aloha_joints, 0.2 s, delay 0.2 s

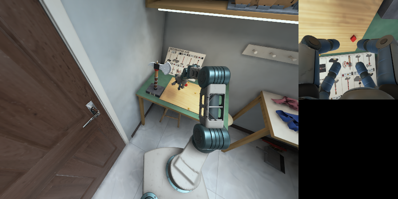R joints 43 -42 39 90 0 17 -25, 769 -121 137, 58 0 -82, 75 41 52, 56, tips 0 -37 158, 38 0 157, 0 37 157, -37 0 157. Torso joints 585. Base. Camera 16 163 773, 64 0 -77, 0 -100 0
[0.755, -0.740, 0.673, 1.567, -0.006, 0.289, -0.435, 0.35, 0.000, -0.037, 0.158, 0.038, 0.000, 0.157, 0.000, 0.037, 0.157, -0.037, 0.000, 0.157, 0.585, 0.000, 0.000, 0.000]

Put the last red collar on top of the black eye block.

[0.755, -0.740, 0.670, 1.568, -0.005, 0.290, -0.435, 0.35, 0.000, -0.037, 0.158, 0.038, 0.000, 0.157, 0.000, 0.038, 0.157, -0.038, 0.000, 0.157, 0.585, 0.108, -0.001, -0.020]
